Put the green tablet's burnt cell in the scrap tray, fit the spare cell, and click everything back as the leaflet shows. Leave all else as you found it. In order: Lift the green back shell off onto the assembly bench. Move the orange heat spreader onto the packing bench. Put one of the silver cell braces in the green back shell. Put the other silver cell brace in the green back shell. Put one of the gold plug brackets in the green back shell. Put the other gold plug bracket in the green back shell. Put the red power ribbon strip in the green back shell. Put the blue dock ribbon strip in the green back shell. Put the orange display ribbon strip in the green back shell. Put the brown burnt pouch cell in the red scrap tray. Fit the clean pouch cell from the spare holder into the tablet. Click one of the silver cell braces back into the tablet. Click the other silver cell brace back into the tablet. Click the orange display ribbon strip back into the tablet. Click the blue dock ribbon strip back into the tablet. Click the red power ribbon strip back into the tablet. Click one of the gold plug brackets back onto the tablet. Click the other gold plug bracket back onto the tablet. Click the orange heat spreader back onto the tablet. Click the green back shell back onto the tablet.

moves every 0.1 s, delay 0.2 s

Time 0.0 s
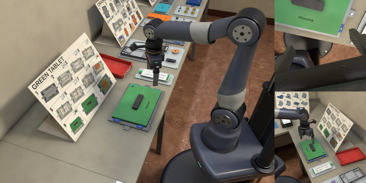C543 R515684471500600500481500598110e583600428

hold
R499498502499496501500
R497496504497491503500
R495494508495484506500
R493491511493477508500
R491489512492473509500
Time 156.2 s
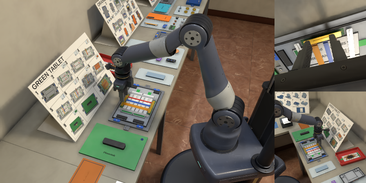C543 R481713467500600500531500595028e549611440

R484494451500477500500
R484498449499476500500
R483499448499476500500
R483500448500476500500
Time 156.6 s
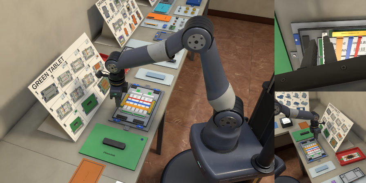C543 R475710447500600500499500600015e547610432

R483500447500476500500
R484500449499476500500
R484500449499475500500
R483500449499476500500
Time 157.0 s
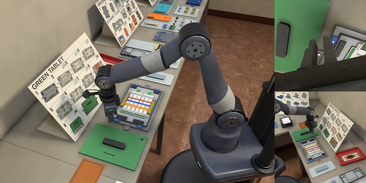C543 R469710427500600501468499595015e544612426

R483499449499477500500
R483500448499476501500
R484500449499476501500
R484499449500476500500
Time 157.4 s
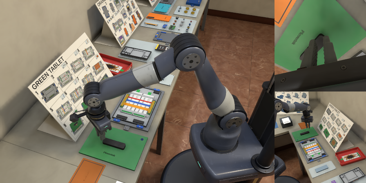C543 R461710404501600500436500577015e538616417

R484501451500477500500
R485505453499478500500
R488509461499481500500
R491512473499487501500
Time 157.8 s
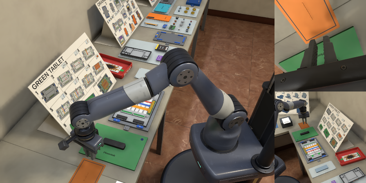C543 R454711379501600500411500546015e529625404

R495510485499493501500
R499504495
hold
R501499501500500500500
